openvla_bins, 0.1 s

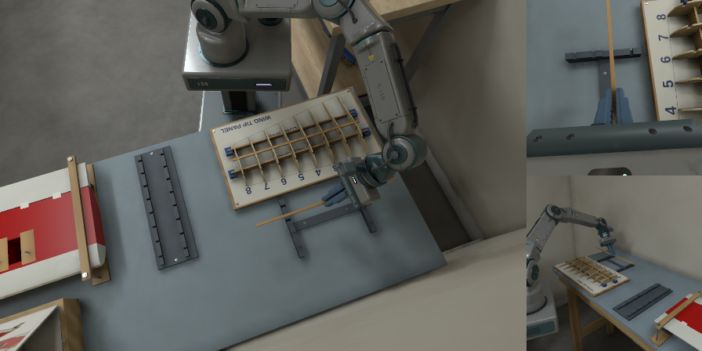R 163 62 808, -55 49 68, -33 -87 36, 5. Base. Camera 853, -1 -37 -93

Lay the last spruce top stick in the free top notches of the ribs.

122 111 135 128 128 128 0 128 128 128
